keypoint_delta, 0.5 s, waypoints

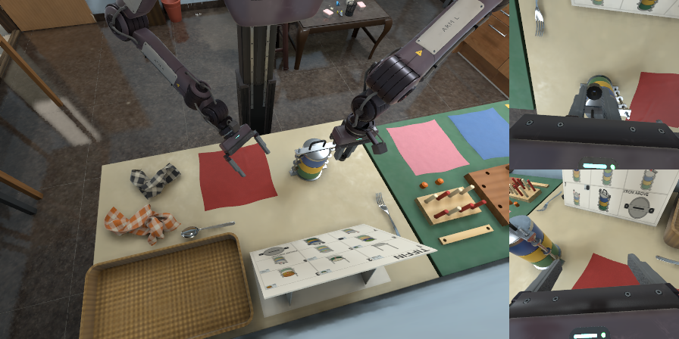R 5 696 439, 61 61 -51, -69 9 -71, 110. L 274 611 415, 0 100 0, -97 0 -25, 23. Base. Camera 844, 1 86 51, 100 -1 0

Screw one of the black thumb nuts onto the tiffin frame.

R542551517523435583622414522 L510500582523500508479500495
